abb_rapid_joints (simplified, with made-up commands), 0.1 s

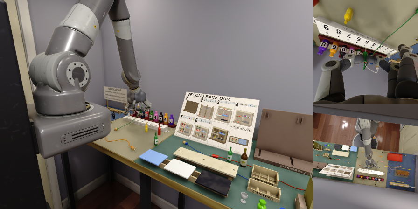R joints -18 30 6 128 0 -11 -92, 571 231 983, 47 25 -85, -49 87 -1, 5, tips 0 -16 159, 30 98 175, 0 11 161, -30 108 170. Torso joints 860. Base. Camera -106 -501 1275, 73 64 -25, 66 -75 1
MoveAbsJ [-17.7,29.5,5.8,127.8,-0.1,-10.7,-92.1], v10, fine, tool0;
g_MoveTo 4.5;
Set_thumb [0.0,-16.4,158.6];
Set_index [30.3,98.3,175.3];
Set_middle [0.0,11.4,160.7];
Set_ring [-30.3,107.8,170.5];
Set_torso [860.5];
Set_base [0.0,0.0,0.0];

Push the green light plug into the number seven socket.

MoveAbsJ [-8.2,35.2,8.5,130.4,-3.1,-28.8,-89.1], v400, fine, tool0;
g_MoveTo 0.0;
Set_thumb [0.0,-2.7,150.1];
Set_index [30.3,98.2,175.3];
Set_middle [0.0,-9.2,146.9];
Set_ring [-30.3,108.2,169.7];
